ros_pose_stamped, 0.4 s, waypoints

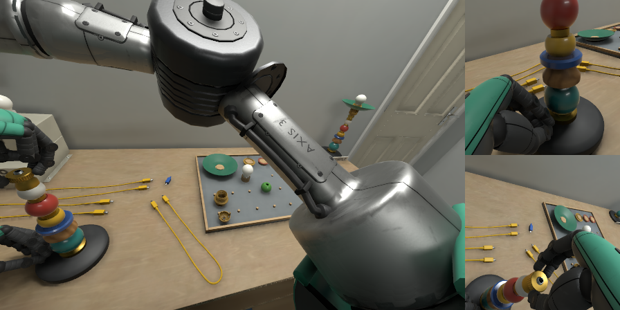R 526 46 255, 0 -1 -100, 42 -91 1, 24, tips 14 27 124, 23 67 125, 6 65 125, -10 43 56, -22 41 51. L 529 94 41, -20 -58 -79, -73 63 -28, 0, tips 14 -42 123, 21 -52 126, 4 -52 125, -12 -49 120, -28 -53 109. Base. Head -41 24. Camera 171 -60 473, 58 -60 -55, -64 -76 15
right_pose: {position: {x: 0.5260, y: 0.0460, z: 0.2551}, orientation: {x: 0.976, y: 0.217, z: -0.002, w: 0.004}}
right_gripper: {position: 0.0238}
right_thumb: {thumb_x: 0.0143, thumb_y: 0.0272, thumb_z: 0.1242}
right_index: {index_x: 0.0231, index_y: 0.0666, index_z: 0.1252}
right_middle: {middle_x: 0.0058, middle_y: 0.0655, middle_z: 0.1252}
right_ring: {ring_x: -0.0102, ring_y: 0.0430, ring_z: 0.0561}
right_little: {little_x: -0.0217, little_y: 0.0415, little_z: 0.0508}
left_pose: {position: {x: 0.5286, y: 0.0937, z: 0.0405}, orientation: {x: 0.357, y: -0.875, z: 0.245, w: 0.215}}
left_gripper: {position: 0.0000}
left_thumb: {thumb_x: 0.0144, thumb_y: -0.0421, thumb_z: 0.1234}
left_index: {index_x: 0.0214, index_y: -0.0515, index_z: 0.1257}
left_middle: {middle_x: 0.0037, middle_y: -0.0522, middle_z: 0.1248}
left_ring: {ring_x: -0.0119, ring_y: -0.0492, ring_z: 0.1203}
left_little: {little_x: -0.0280, little_y: -0.0531, little_z: 0.1094}
base: {forward: 0.0000, left: 0.0000, turn_left: 0.000}
head: {pan: -0.714, tilt: 0.418}

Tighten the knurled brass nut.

right_pose: {position: {x: 0.5277, y: 0.0455, z: 0.2536}, orientation: {x: 0.775, y: 0.632, z: -0.003, w: 0.002}}
right_gripper: {position: 0.0295}
right_thumb: {thumb_x: 0.0143, thumb_y: 0.0252, thumb_z: 0.1243}
right_index: {index_x: 0.0231, index_y: 0.0696, index_z: 0.1252}
right_middle: {middle_x: 0.0058, middle_y: 0.0690, middle_z: 0.1252}
right_ring: {ring_x: -0.0103, ring_y: 0.0432, ring_z: 0.0560}
right_little: {little_x: -0.0210, little_y: 0.0406, little_z: 0.0515}
left_pose: {position: {x: 0.5273, y: 0.0935, z: 0.0331}, orientation: {x: 0.358, y: -0.875, z: 0.240, w: 0.221}}
left_thumb: {thumb_x: 0.0155, thumb_y: -0.0449, thumb_z: 0.1229}
left_index: {index_x: 0.0210, index_y: -0.0485, index_z: 0.1250}
left_middle: {middle_x: 0.0037, middle_y: -0.0519, middle_z: 0.1248}
left_ring: {ring_x: -0.0124, ring_y: -0.0519, ring_z: 0.1218}
left_little: {little_x: -0.0279, little_y: -0.0531, little_z: 0.1094}
